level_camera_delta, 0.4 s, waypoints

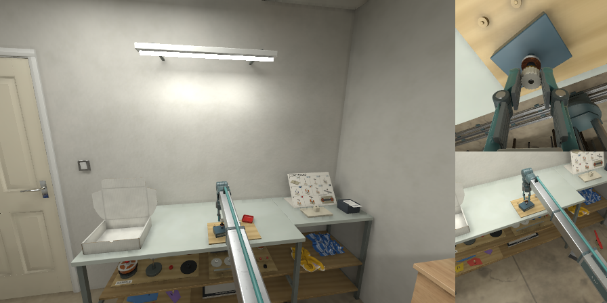R -37 655 1053, 0 100 0, 97 0 -26, 24. Base. Camera 765, 0 18 98, 100 0 0

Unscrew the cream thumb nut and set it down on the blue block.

R500501500500474500510 B500500500
